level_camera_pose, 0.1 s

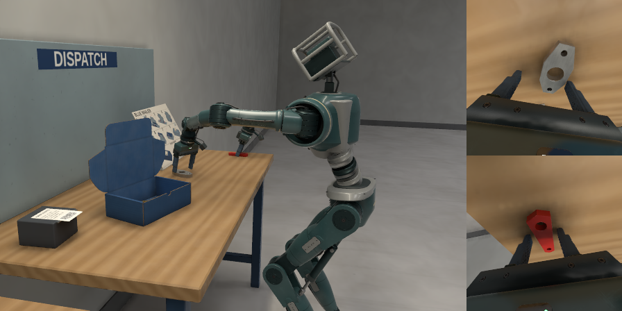R 40 500 2206, -35 93 7, -19 0 -98, 51. L -218 486 1816, -17 98 12, -65 -2 -76, 88. Base. Camera 515, 0 23 97, 100 -2 0
R510625801465593507481500402051 L446621704483598512435498424088 B500500500

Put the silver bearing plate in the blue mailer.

R510625801465593507481500402011 L445620701484598514434500425088
